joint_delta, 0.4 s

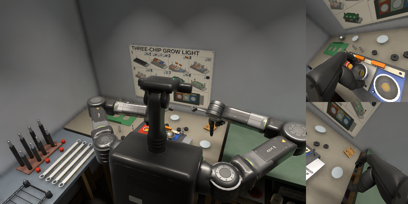R joints 106 44 -88 123 -119 87 -98, 484 -129 152, 0 0 -100, 100 -3 0, 67, tips 15 6 124, 24 87 126, 6 87 125, -10 40 66, -21 39 60. L joints 99 47 -95 127 52 -101 125, 469 195 84, 9 -11 -99, -72 -69 1, 55, tips 15 -11 124, 23 -82 126, 6 -81 125, -10 -43 56, -22 -41 51. Torso joints 188. Base. Camera -407 -222 896, 76 37 -54, 39 -92 -7

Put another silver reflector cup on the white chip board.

R500501500499501498496501t500500500i500500500m500500500r500500500l500500500 L496499498499496502501485t500488499i499505500m500507499r500500500l501501501 B500500500
